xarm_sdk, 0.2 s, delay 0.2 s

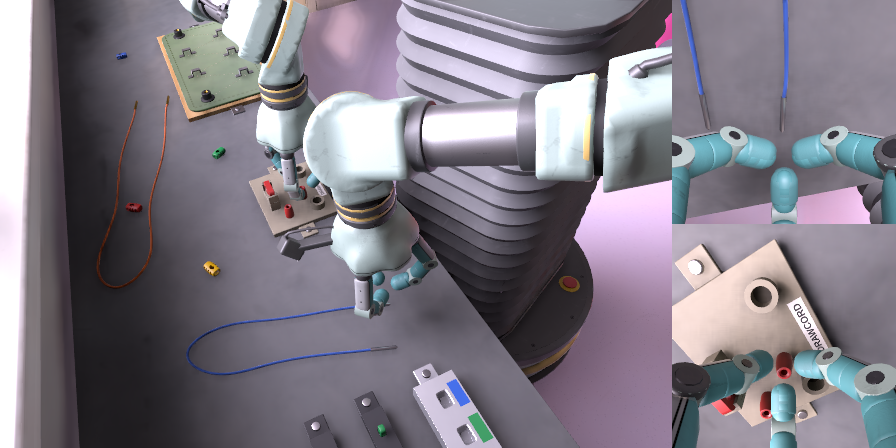R 431 -127 37, 0 0 -100, -12 99 0, 18, tips 0 -17 147, 15 9 146, -15 8 147. L 497 91 35, -9 8 -99, -19 -98 -6, 13, tips 0 14 133, 12 -8 133, -13 -7 133. Base. Camera 753 303 527, -44 -50 -74, -68 73 -8
right.set_servo_cartesian([431.4, -127.5, 37.3, -179.9, 0.2, -173.4])
right.set_gripper_position(110)
right.move_thumb(0.0, -17.3, 146.7)
right.move_index(14.7, 8.6, 146.4)
right.move_middle(-15.1, 8.3, 146.8)
left.set_servo_cartesian([496.7, 91.3, 34.7, -176.5, 6.2, -10.5])
left.set_gripper_position(77)
left.move_thumb(0.0, 14.5, 132.6)
left.move_index(12.2, -7.5, 132.8)
left.move_middle(-12.6, -7.0, 132.5)
base.move(0.0, 0.0, 0.0)

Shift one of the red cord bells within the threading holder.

right.set_servo_cartesian([431.7, -127.1, 27.9, -180.0, 0.1, -173.4])
right.move_thumb(0.0, -17.4, 146.7)
right.move_index(15.0, 8.2, 146.4)
right.move_middle(-15.3, 8.3, 146.8)
left.set_servo_cartesian([496.6, 91.4, 34.7, -176.5, 6.2, -10.5])
left.set_gripper_position(78)
left.move_thumb(0.0, 14.9, 132.8)
left.move_index(11.8, -7.3, 132.8)
left.move_middle(-12.1, -7.4, 132.7)
base.move(0.1, 0.2, 0.0)
